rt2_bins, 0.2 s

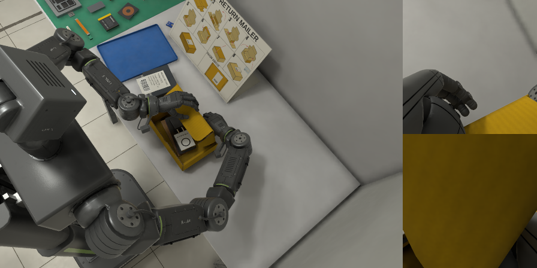R 521 -27 797, -7 38 -92, 9 92 38, 36, tips 12 14 104, 18 63 106, 3 63 105, -11 64 102, -23 66 92. L 449 -6 981, 58 -53 -62, -69 10 -72, 33, tips 14 -15 103, 18 -61 106, 3 -61 105, -11 -61 102, -23 -63 92. Base. Camera 121 -323 1934, 30 23 -93, 79 -60 11

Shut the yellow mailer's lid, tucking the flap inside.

0 128 128 128 128 128 128 139 128 128 128 128 128 128 128 128 128 128 128 128 128 128 128 131 128 127 128 154 128 87 127 132 128 128 126 128 128 125 128 128 126 128 128 125 128 128 128 128
